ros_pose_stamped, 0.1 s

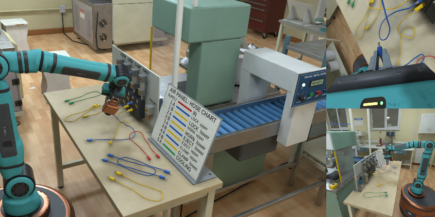R 547 -84 181, 9 54 -84, 78 -56 -28, 12. Camera -533 -1411 984, 68 59 -44, 68 -73 5
pose: {position: {x: 0.5468, y: -0.0842, z: 0.1805}, orientation: {x: -0.869, y: -0.405, z: -0.159, w: 0.234}}
gripper: {position: 0.0118}

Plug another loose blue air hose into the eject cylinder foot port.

pose: {position: {x: 0.5795, y: -0.0915, z: 0.2102}, orientation: {x: -0.936, y: -0.181, z: -0.201, w: 0.225}}
gripper: {position: 0.0000}
